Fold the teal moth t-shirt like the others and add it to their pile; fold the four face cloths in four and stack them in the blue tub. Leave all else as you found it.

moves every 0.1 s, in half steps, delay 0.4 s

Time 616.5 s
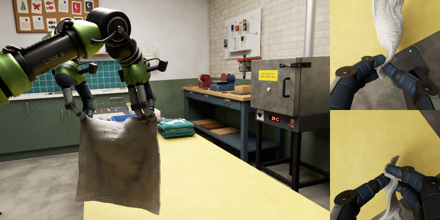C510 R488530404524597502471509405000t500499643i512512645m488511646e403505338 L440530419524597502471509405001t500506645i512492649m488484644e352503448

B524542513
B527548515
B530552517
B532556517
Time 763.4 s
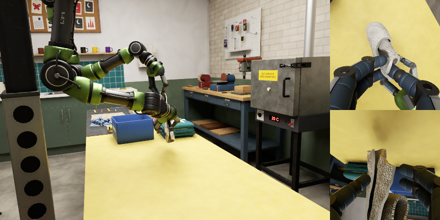C510 R497570531495569572404516477042t500470645i512529647m488529647e408503458 L492531547517598505587488453000t500508646i512494647m488493647e385505560

Rt500505500i500495500m500494500
Rt500505500i500495500m500494500
Rt500505500i500495500m500494500
Rt500505500i500495500m500494500
Rt500505500i500495500m500494500
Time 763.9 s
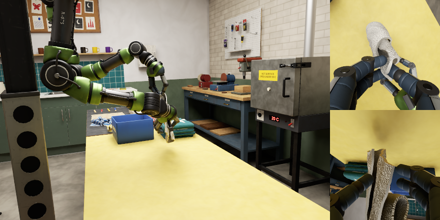C510 R497570531495569572404517477032t500475645i512524647m488524647e408503458 L492531547517598505587488453000t500508646i512494647m488493647e385505560

Rt500505500i500495500m500494500
Rt500505500i500495500m500494500
Rt500505500i500495500m500494500
Rt500505500i500495500m500494500
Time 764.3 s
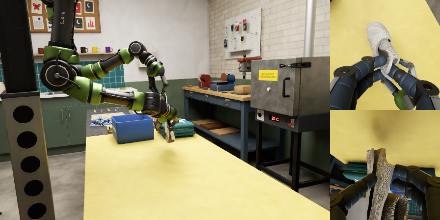C510 R497570531495569572404517477019t500481645i512518647m488516647e408503458 L492531547517598505587488453000t500508646i512494647m488493647e385505560

Rt500505500i500495500m500494500
Rt500505500i500495500m500494500
Rt500505500i500495500m500494500
Rt500505500i500495500m500493499
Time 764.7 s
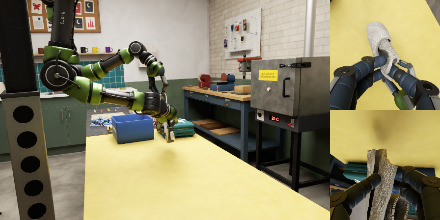C510 R497570531495569572404517477008t500486645i512513647m488510647e408503458 L492531547517598505587488453000t500508646i512494647m488493647e385505560

Rt500507500i500494500
Rt500502499i500493499m500494498
Ri500492499m500495498
Rt500510496i500493497m500490496
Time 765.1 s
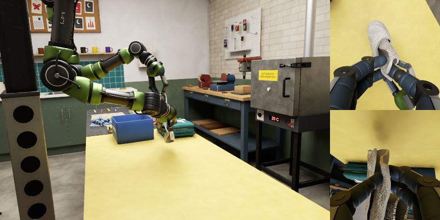C510 R497570531495569572404517477001t500490646i512509647m488506648e408503458 L492531547517598505587488453000t500508646i512494647m488493647e385505560

Rt500521490i500487493m500483492
Rt500530483i500480488m500477487
Rt500531482i500478488m500474486
Rm500475486
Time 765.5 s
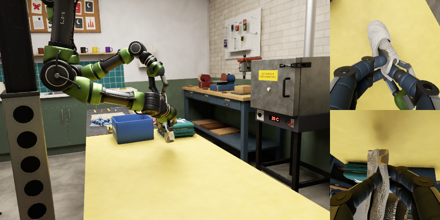C510 R497570531495569572404517477000t500488647i512506648m488505649e408503458 L492531547517598505587488453000t500508646i512494647m488493647e385505560

hold
hold
hold
hold
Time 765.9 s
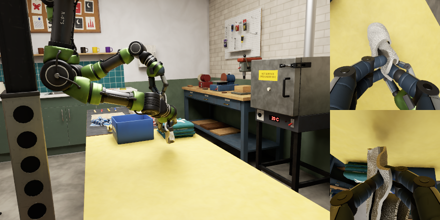C510 R497570531495569572404517477000t500492646i512505647m488504648e408503458 L492531547517598505587488453000t500508646i512494647m488493647e385505560

hold
hold
hold
hold
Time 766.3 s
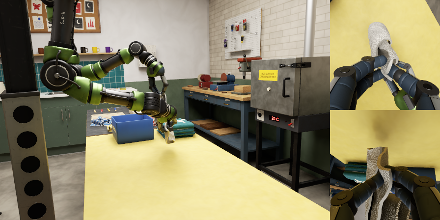C510 R497570531495569572404517477000t500492646i512505647m488504648e408503458 L492531547517598505587488453000t500508646i512494647m488493647e385505560

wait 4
R500494500496496495500 L490498500502504501500
R502486501494494491500 L482498502503510499500
R503478502489488485500 L472498505503518499500
R504472505485486480500 L464498507504524501500
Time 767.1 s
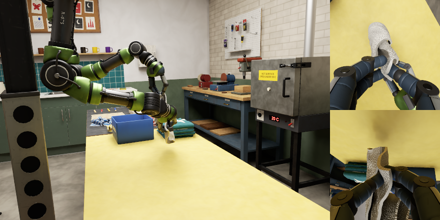C510 R497570531495569572404517477000t500492646i512505647m488504648e408503458 L492531547517598505587488453000t500508646i512494647m488493647e385505560

R504468505483484476500 L460498509504528501500
R505466506484482474500 L457500509506528502500
R505466506484482474500 L458498508504528501500
R507466505484482474500 L458498508504528501500
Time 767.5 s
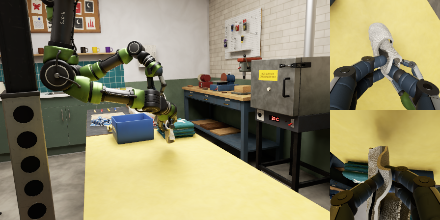C510 R498568531496572569406521472000t500493646i512505647m488504648e408503458 L489531547517598506584488447000t500508646i512494647m488494647e384505560

R505466506483484476500 L458498508506530499500
R504466508483482476500 L458500508507530500500
R502466511483482479500 L459500506507528500500
R499466512482480480500 L461500504504526501500
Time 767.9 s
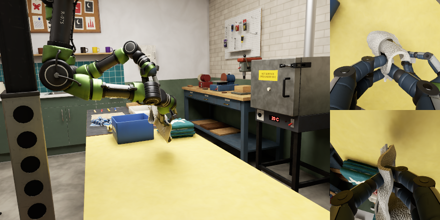C510 R499563532500579561414531460000t500493646i512505647m488504648e408503456 L483531549517598506574491433000t500508646i512494647m488494647e379505561

R499466512481478482500 L461500504504526501500
R498466513481476482500 L461500504504526501500
R499466516481476482500 L461500504507524500500
R497466518481478482500 L461500504507524500500
